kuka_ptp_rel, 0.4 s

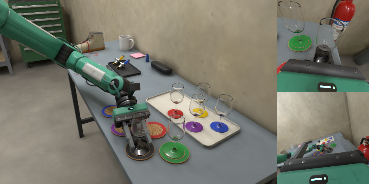R joints 31 14 -17 132 -121 65 7, 517 -15 391, 45 89 -7, 86 -46 -23, 110. L joints 9 48 -20 95 -91 32 -46, 634 328 31, 68 -58 -44, -65 -76 0, 44. Torso joints 677. Camera 866 -92 468, -43 76 -48, 87 49 -1

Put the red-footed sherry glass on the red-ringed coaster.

R: PTP_REL {A1 0.00, A2 -0.02, A3 -0.03, A4 0.03, A5 -0.05, A6 0.01, A7 0.03}
L: PTP_REL {A1 -2.46, A2 2.05, A3 1.93, A4 1.55, A5 1.85, A6 -0.40, A7 -0.41}
